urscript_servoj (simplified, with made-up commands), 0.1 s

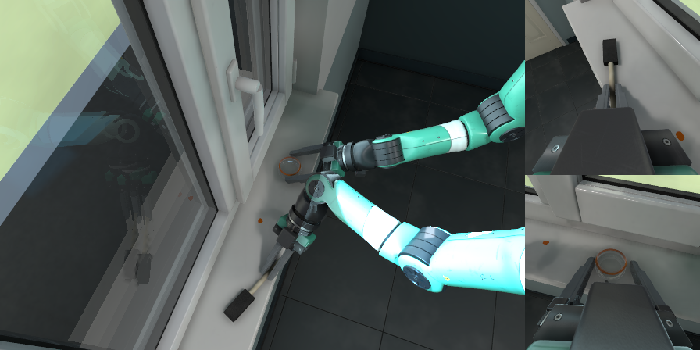R joints -27 -7 84 -37 -24 43, 402 -66 999, 84 14 -52, 17 -99 0, 67. L joints -26 14 69 135 88 -83, 370 210 996, 27 65 -71, 92 -39 0, 10. Torso joints 597. Base. Camera 274 409 1866, 20 -43 -88, -94 -34 -4
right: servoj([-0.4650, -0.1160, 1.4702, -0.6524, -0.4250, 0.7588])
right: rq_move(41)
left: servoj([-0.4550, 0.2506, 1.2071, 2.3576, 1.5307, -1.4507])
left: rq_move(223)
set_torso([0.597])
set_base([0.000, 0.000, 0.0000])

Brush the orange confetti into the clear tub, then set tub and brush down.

right: rq_move(54)
left: servoj([-0.4654, 0.2300, 1.3828, 2.4029, 1.6265, -1.5737])
left: rq_move(255)
